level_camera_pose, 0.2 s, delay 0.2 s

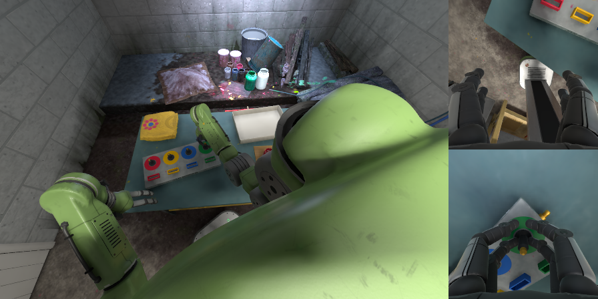R -101 752 467, 1 100 1, 91 0 -42, 10, tips 19 -14 145, 18 12 144, -18 14 146, -18 -15 146. L -331 587 76, 0 100 0, 80 0 60, 126, tips 18 74 147, 18 -74 147, -18 -74 147, -18 74 147. Base. Head -37 60. Camera 800, 0 87 49, 100 0 0
R475688367501600501591500458010t500500500i500500500m500500500r500500500 L417647269500600500580500560126t500500500i500500500m500500500r500500500 B500500500 E500500

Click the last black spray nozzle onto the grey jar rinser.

R475688367501600502591500458000t500515492i500479489m500473485r500528485
